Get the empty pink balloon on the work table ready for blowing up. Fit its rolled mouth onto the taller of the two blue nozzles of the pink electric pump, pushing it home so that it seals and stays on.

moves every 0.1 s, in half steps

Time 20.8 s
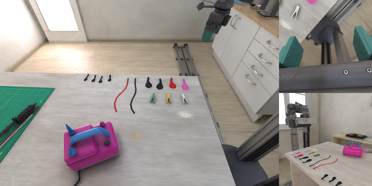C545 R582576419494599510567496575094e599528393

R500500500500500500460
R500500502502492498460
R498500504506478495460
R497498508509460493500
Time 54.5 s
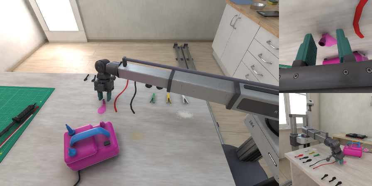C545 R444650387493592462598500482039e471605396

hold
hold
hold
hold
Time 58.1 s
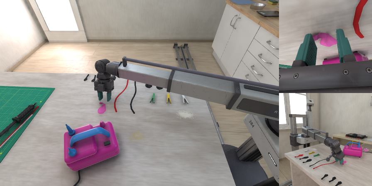C545 R444650387493592462598500482039e471605396

R499500494 B500498500
R499500494 B500496500
R499500492 B500495500
R499500490 B500495500
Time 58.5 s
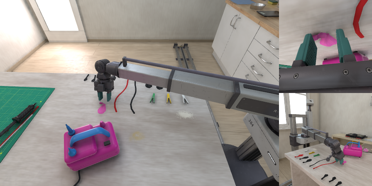C545 R444650387493592462598500482039e471605396

R501500486 B500494500
R500500484 B500493500
R498500484 B500492500
R498500480 B500491500
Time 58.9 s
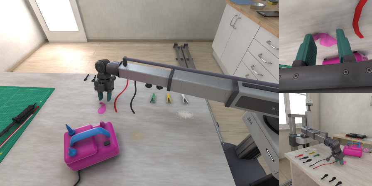C545 R444650387493592462598500482039e471605396

R498500478 B500491500
R498500478 B500490500
R498500476 B500489500
R499500474 B500488500
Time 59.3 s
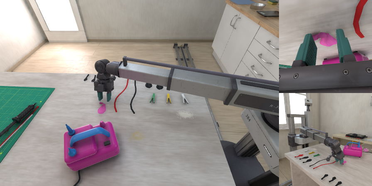C545 R444650386493592462598500482039e471605396

R499500472 B500487500
R499500470 B500486500
R497500470 B500486500
R497500470 B500486499
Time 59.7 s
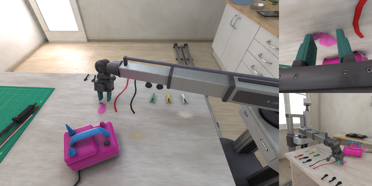C545 R444650386493592462598500482039e471605397

R497500468 B500485499
R499500466 B500484500
R498500464 B500484500
R499500466 B500484500
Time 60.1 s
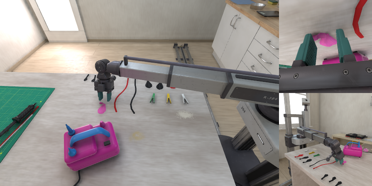C545 R444650386493592462598500482039e472605398

R496500464 B500484500
R496500464 B500483500
R498500462 B500483500
R498500464 B500483500
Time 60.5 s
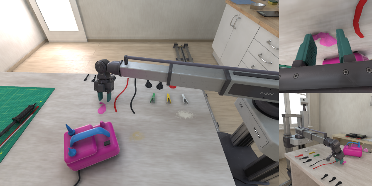C545 R444650386493592462598500482039e472605399

R498500464 B500483500
R496500462 B500483500
R496500464 B500483500
R498500464 B500483500
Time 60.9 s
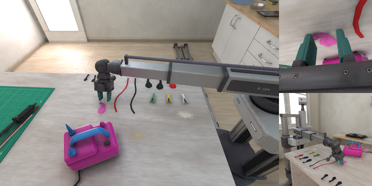C545 R444650386493592462598500482039e472605399

R498500464 B500483500
R498500464 B500484499
R497500466 B500484499
R497500466 B500484500
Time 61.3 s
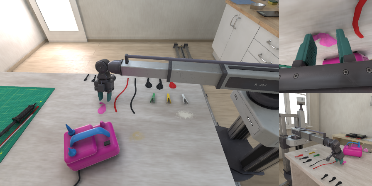C545 R444650387493592462598500481039e473605401

R497500466 B500485500
R499500468 B501486500
R499500470 B501486500
R497502470 B499486500
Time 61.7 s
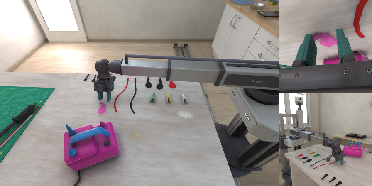C545 R444650386493592462598500481039e472605401

R499498472 B499487500
R499500474 B501488500
R497502474 B501488500
R498500476 B500488500
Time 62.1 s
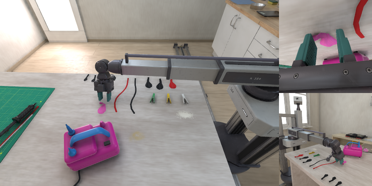C545 R444650386493592462598500481039e473605402

R498498478 B500490500
R498500480 B500491500
R500500480 B500492500
R500500484 B500492500
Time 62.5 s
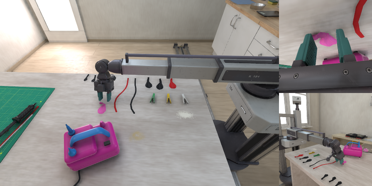C545 R444650386493592462598500482039e473605402

R499500486 B500493500
R499498488 B500494500
R499500488 B500495500
R499500490 B500496500
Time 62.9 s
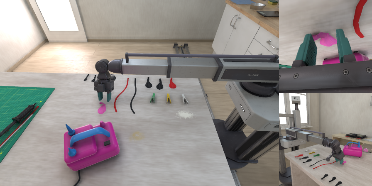C545 R444650386493592462598500481039e473605403

R499500494 B500497500
R500500496
B500499500
R500500498
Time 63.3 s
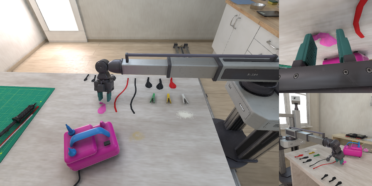C545 R444650386493592462598500481039e473605403

hold
hold
R499504508506494499492
R500506518512486499500
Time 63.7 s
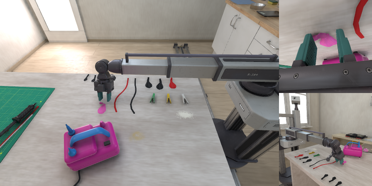C545 R444651387493593463599500483039e472605403

R498510524516478498500
R497512528522472498500
R497512528524468498500
R496510524524468500500
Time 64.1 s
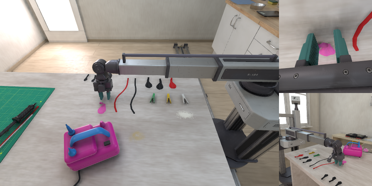C545 R444653392499596474600500499031e468605402

R498506520524468502500
R496506519526468503500
R496504517525470506500
R495504513525470507500
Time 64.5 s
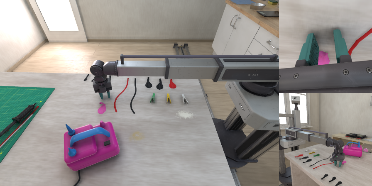C545 R443654396502600493597500524031e467605398

R495502511523468508500
R493498507523468510500
R494496505523470510500
R494494503523470512500
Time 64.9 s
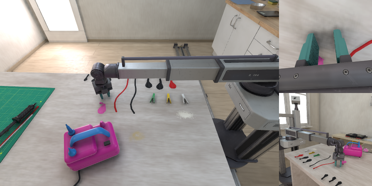C545 R442654398495599509589500546031e469605393

R494494499521468512500
R493492495520468514500
R493490493518470516500
R493488493518470516500
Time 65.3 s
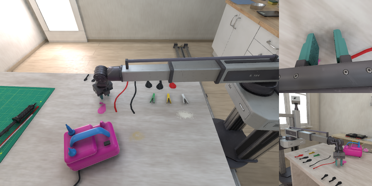C545 R440652397484597520578500562031e474605387

R491488489518470516500
R490486485518468518500
R492482485516468520500
R492480483514468521500
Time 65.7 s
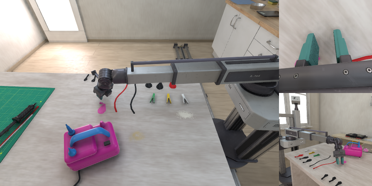C545 R438649395465590526560500580031e481605382

R492480481512470521500
R492478477512470521500
R494476477510468523500
R494474477508468523500
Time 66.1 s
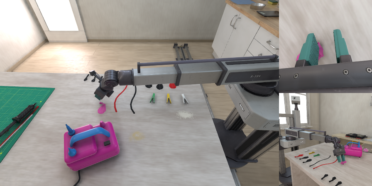C545 R437645390446581524541500591031e488605380

R492474477508468523500
R491472475506470523500
R494478479504476518500
R497484486503482514500
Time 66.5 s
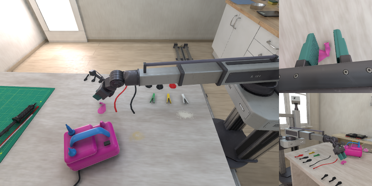C545 R435640386432571516523500597031e494605379

R497490494
R500496498
hold
hold
hold
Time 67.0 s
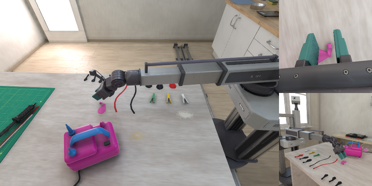C545 R435639384428568513517499599031e495605379

R500504500
R500518500e500518502
R500534500e500534502
R500548500e498544502
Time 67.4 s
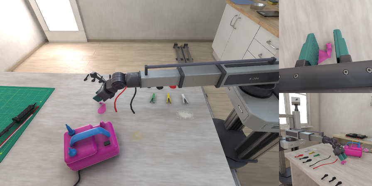C545 R435643384428568513517500599031e495609379

R500550500e500546502
R500542500e500542502
R500524500e500526502
R500508500
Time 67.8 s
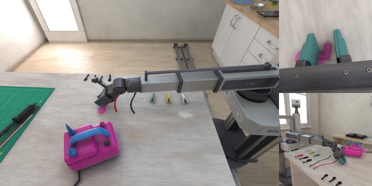C545 R435650384428568513517500598031e495617379

hold
hold
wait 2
R500502500
R500504500
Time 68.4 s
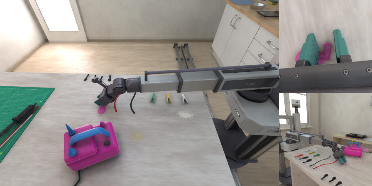C545 R435651384428568513517500598031e495617379

R500506500
R500506500
R500506500
R500506500
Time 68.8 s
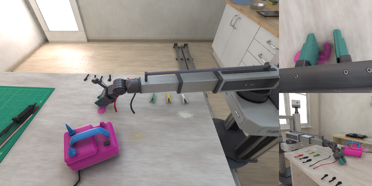C545 R435652384428568513517500598031e495618379

hold
hold
hold
R500500500500500500470
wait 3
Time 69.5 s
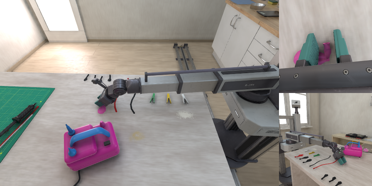C545 R435652384428568513517500598031e495619379

hold
hold
hold
hold
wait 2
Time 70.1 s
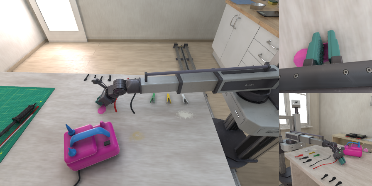C545 R435652384428568513517500598013e495619379

R500498500
R500490500e500492502
R500480500e500480502
R500468500e500468502
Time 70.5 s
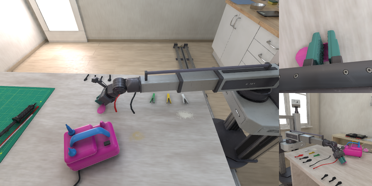C545 R435650384428568513517500598013e495617379

R500456500e502460502
R500448500e504454502
R500438500e506452501
R500440500e506454501
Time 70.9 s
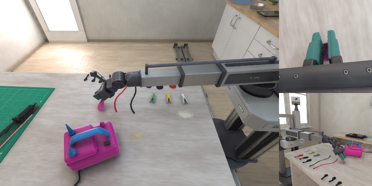C545 R435639384427567513517500598013e495608379

R500444500e502454502
R500444500e502454502
R500446500e502454502
R500446500e500454502
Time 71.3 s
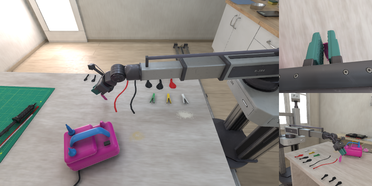C545 R435630384427567513517500598013e496598379

R500444500e502454502
R500446500e502454502
R500444500e502454500
R500446500e500454502
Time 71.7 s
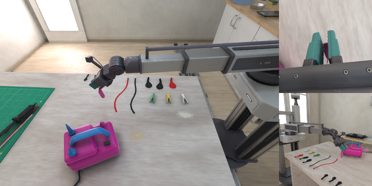C545 R435620384427567513517500598013e496588379

R500448500e500454502
R500446500e500454502
R500444500e502454500
R500444500e502454500
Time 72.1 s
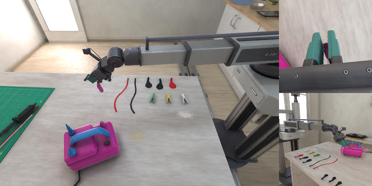C545 R435609384427567513517500598013e496578379

R500450500e498454500
R500460500e494454503
R500472500e496468502
R500486500e498486502
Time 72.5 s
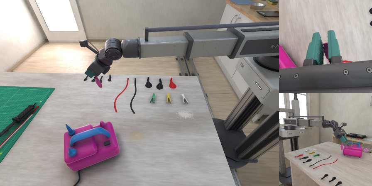C545 R435602384428568513517500599013e495569379

hold
hold
R500508496497506494500
R499516492497514488500
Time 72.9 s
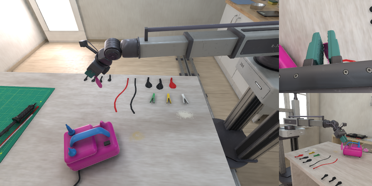C545 R435602384430570514520500598013e495568379

R501522488496520482500
R503526486494526479500
R502528484491528475500
R500528482491528475500
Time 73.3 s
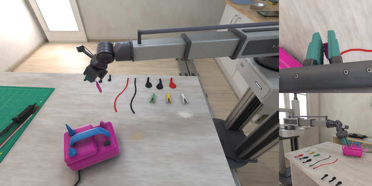C545 R435608381445581522537501593013e488568373

R500526482489528475500
R502524480489528475500
R502524480487528475500
R502522480486530477500
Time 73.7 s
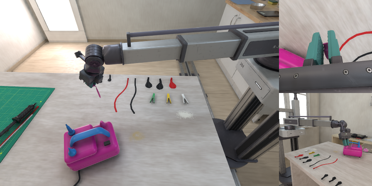C545 R436612377462589524553500585013e479568368

R502518480484530480500
R502516478484528480500
R500514478482528480500
R500512476480528480500
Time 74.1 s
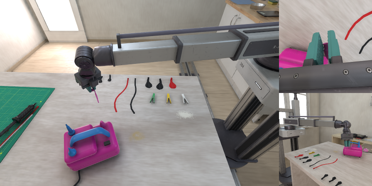C545 R436616372482597518572500570013e471568367

R500510476480528482500
R500508476480528482500
R499506474478530484500
R499504474476528484500
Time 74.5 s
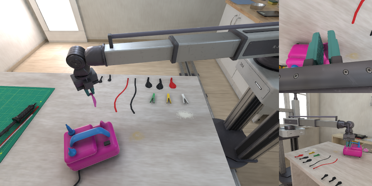C545 R436617367496600505585500553013e463568367

R499500474476528486500
R501498474479526488500
R502498482485518493500
R501500494
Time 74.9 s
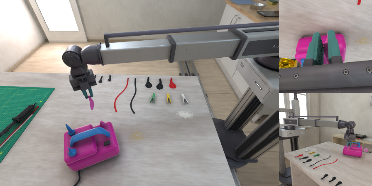C545 R436617363503600493592500540013e460568369

hold
hold
R494500505494506503500
R489500509488514505500
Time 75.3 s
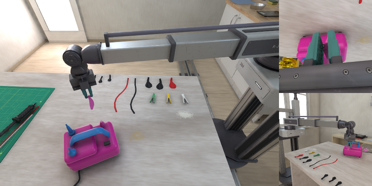C545 R435617363502599490593502537013e460568370

R481498514483524510500
R478494516479528510500
R479490512477530510500
R479488508475532511500
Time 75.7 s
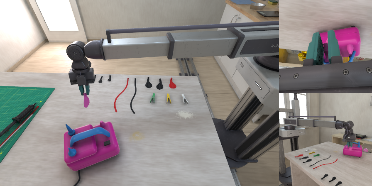C545 R431616366491597476598513517013e460568378

R480486502475532511500
R481484494475530511500
R484482484475528509500
R485480475473526507500
